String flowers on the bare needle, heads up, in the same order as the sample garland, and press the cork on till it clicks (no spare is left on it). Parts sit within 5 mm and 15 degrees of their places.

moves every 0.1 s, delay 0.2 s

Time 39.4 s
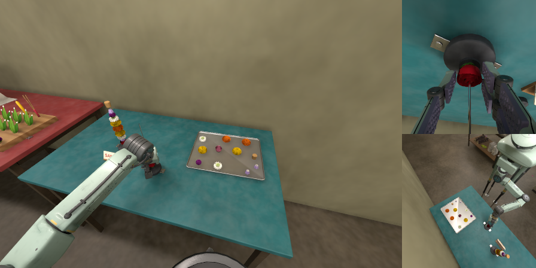C539 R443635364485587548404500471044e416596253 E508539

hold
R504499486
R510498471500500500487
R521497464500501500500
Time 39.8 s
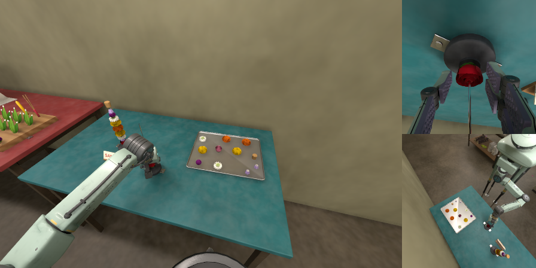C539 R444635362485587548404500471048e416596251 E508539

R532497468500503501500e499499484
R544498481499506501500e499496505
R552498496499507502500e499495528
R557498503499508502500e502496543
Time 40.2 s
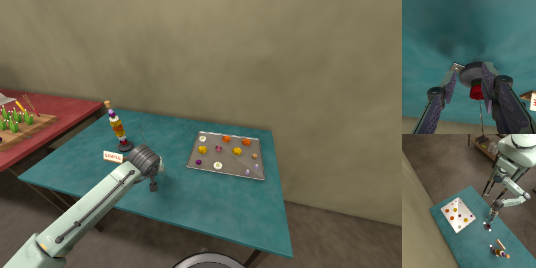C539 R457634350486586549403499475034e416596246 E508539

R556498504500508502500e505496546
R557498504500508502500e508496550
R555498504500508502500e513494553
R556498504500508502500e517495555
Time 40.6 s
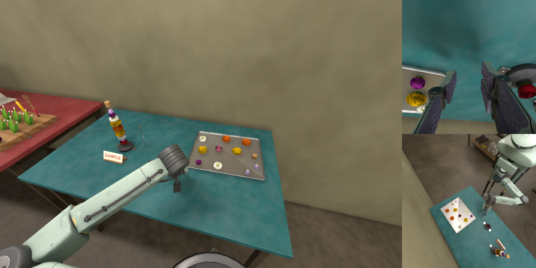C539 R481633352489586550401495486035e418594266 E508539

R554498504500507501500e521496553
R556498504499508501500e527496555
R556498504499508502500e530495554
R554498504500508502500e534495550
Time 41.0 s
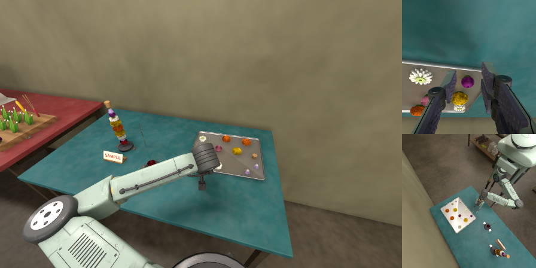C539 R505632354492586550400493498034e427592290 E508539

R554497504501508502500e538495547
R555497504500508502500e543496545
R555498503500507502500e544494541
R555498503500508501500e544494535
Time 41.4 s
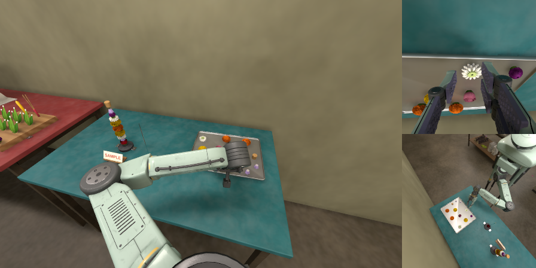C539 R529631356495586551401489509035e444590312 E508539

R552498504500508501500e546495530
R542498503500506501500e536496522
R532499502500505501500
R517499502
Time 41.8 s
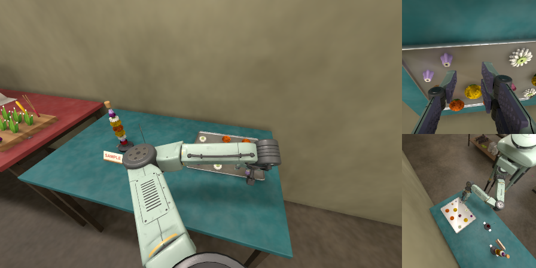C539 R551630357498586551403486519035e463587325 E508539

R505499501
hold
hold
R500510504
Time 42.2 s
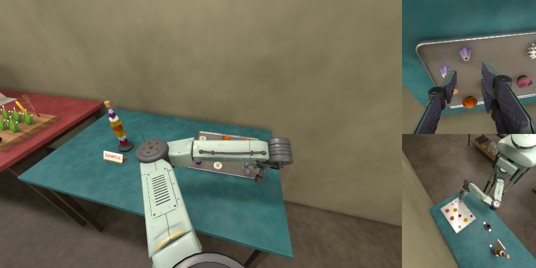C539 R556630358499586551403486522035e467587328 E508539

R501520507
R501523505
R500519502
R500514500
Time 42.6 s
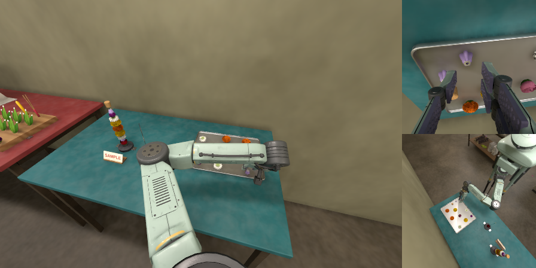C539 R556636359499586551403486522035e467590327 E508539

R500509500e498502499
R500505500e499499500
hold
hold
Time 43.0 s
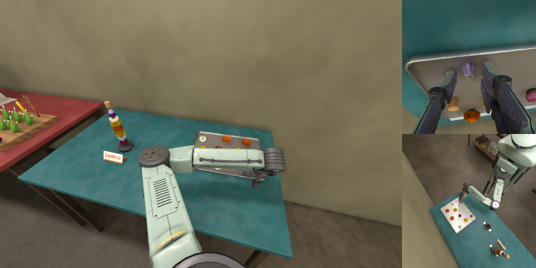C539 R556641360499586551403486522035e466592327 E508539

hold
R500500500500500500481
hold
hold
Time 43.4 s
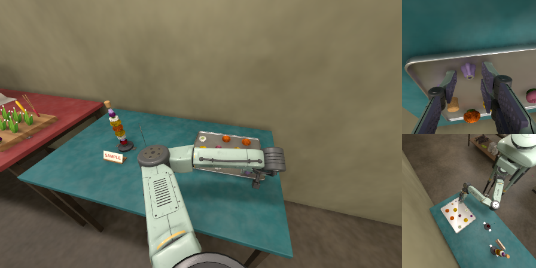C539 R556641360499586551403486522033e466592327 E508539

hold
hold
hold
hold
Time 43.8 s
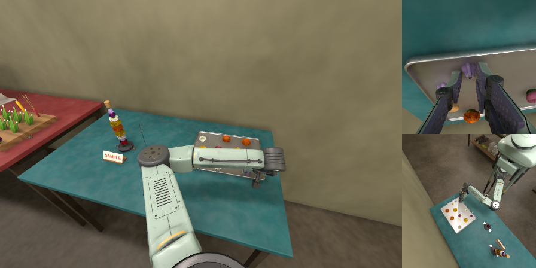C539 R556641360499586551403486522018e466592327 E508539

hold
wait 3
R499486500
R496471501
R486462501500498499500e487483496
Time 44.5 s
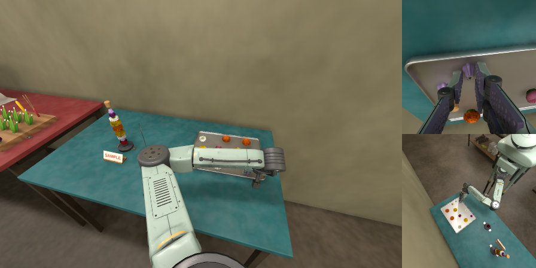C539 R556641360499586551403486522017e466591327 E508539

R474460501500496499500e478482491
R464465502500495499500e471485485
R458471503500494499500e465479480
R456474503500494499500e462470475
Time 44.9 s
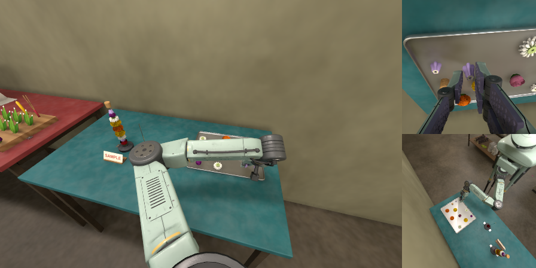C539 R548625360498586551402487518017e458585323 E508539

R455474502500494499500e463477472
R454473503500494499500
R455474503500494498500
R455474503500494498500
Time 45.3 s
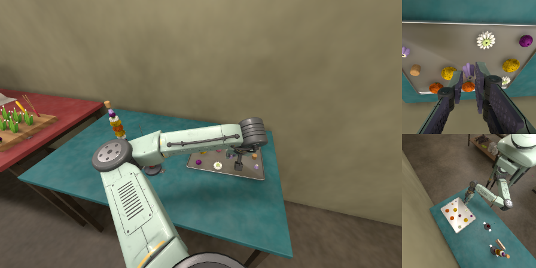C539 R528612361496586551401489509017e442576311 E508539

R455474503500493499500e475493471
R455474503500493499500e476482467
R455474503500494499500e477475463
R455473503500494499500e481484467
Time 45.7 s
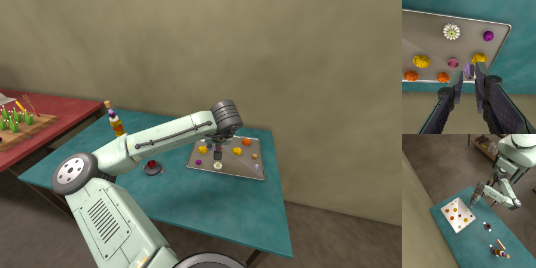C539 R509601362493586551400492500017e431572297 E508539

R455473502500494499500e485494472
R454474503500494499500e488497475
R455474503500494499500e489496476
R455473503500493498500e491495478
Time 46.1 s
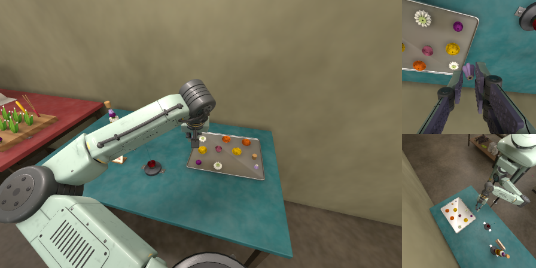C539 R489589362491586550401495491017e423568284 E508539

R455474503500493499500e493493480
R454475503500494499500e494492480
R455476502500495499500e495481474
R453480502500494499500e495482473
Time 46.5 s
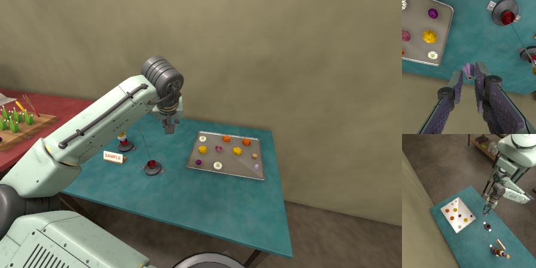C539 R469578364488586549402497482017e420565274 E508539

R452485502501493499500e496492480
R461494503501494499500e496503488
R471500503500496499500e497504492
R485501501
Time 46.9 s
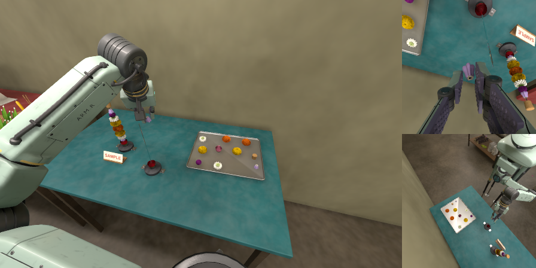C539 R449570364486587548404499473017e418561266 E508539

R495501500
hold
hold
R500507499
